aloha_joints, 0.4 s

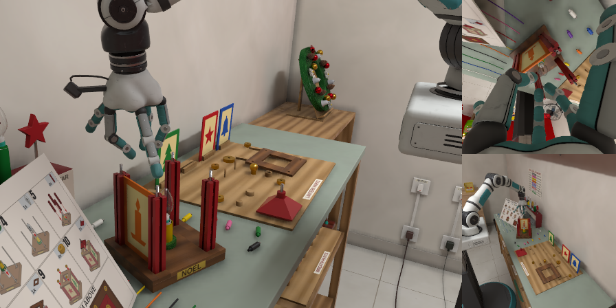R joints -37 50 70 -9 67 153, 594 361 252, 0 -18 -98, -38 -91 17, 20, tips 0 -18 147, 112 -37 129, 11 15 147, -11 14 147, -111 -36 131. Torso joints 805. Base. Camera 145 993 526, 37 -87 -34, -91 -41 6
[-0.644, 0.873, 1.216, -0.153, 1.163, 2.677, 0.13, 0.000, -0.018, 0.147, 0.112, -0.037, 0.129, 0.011, 0.015, 0.147, -0.011, 0.014, 0.147, -0.111, -0.036, 0.131, 0.805, 0.000, 0.000, 0.000]

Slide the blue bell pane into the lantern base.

[-0.641, 0.869, 1.222, -0.152, 1.159, 2.674, 0.13, 0.000, -0.018, 0.147, 0.112, -0.037, 0.129, 0.011, 0.015, 0.147, -0.011, 0.014, 0.147, -0.112, -0.037, 0.130, 0.805, 0.002, -0.077, 0.001]
